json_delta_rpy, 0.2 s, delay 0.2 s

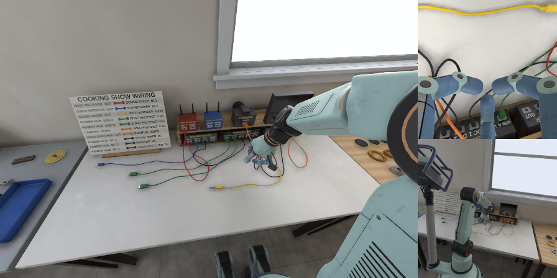R 401 -33 97, 17 25 -95, 54 78 30, 13, tips 0 -15 133, 12 7 133, -13 8 133. Base. Head -8 45. Camera 61 199 596, 70 -10 -71, -14 -99 0

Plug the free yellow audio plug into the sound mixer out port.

{"arm": {"position": {"x": -19.6, "y": 38.0, "z": -13.6}, "rotation": {"roll": 1.2, "pitch": -0.5, "yaw": 8.1}}}
